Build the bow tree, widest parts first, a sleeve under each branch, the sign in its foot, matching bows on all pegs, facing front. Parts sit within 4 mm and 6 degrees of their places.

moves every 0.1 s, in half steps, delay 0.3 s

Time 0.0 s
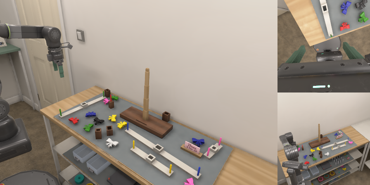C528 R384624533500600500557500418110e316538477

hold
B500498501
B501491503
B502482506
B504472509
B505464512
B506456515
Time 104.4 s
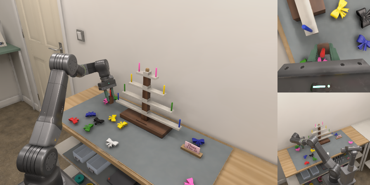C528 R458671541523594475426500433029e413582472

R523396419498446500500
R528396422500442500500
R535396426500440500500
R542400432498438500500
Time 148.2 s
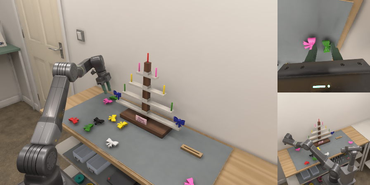C528 R450679577524596490545498589039e410608495

hold
R503514497
R508530494
R510542492
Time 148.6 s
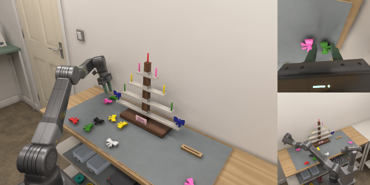C528 R450679577523597489545499589039e410610496

R510540492
R508532494
R505518495
R503508497
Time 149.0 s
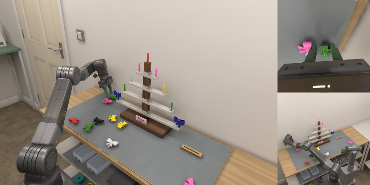C528 R452686577523597489545499589039e411611497

hold
hold
hold
R500496498500500500483
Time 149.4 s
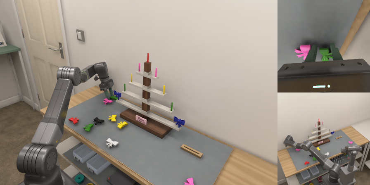C528 R453690576523597489545499589039e412612497

hold
hold
hold
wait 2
R500490498
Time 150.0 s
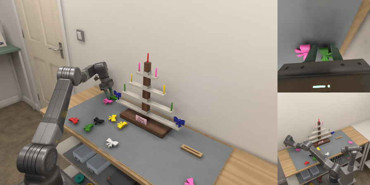C528 R453690576523597489545499589027e412612497

R500476498500500500494
R500452494501502502500
R499428489505506505500
R497408479509518513500
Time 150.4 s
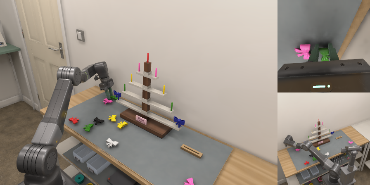C528 R453688576523597489545499589026e412611497

R494402466516532525500
R495406455524542537500
R494416449528550544500
R497428448531554547500
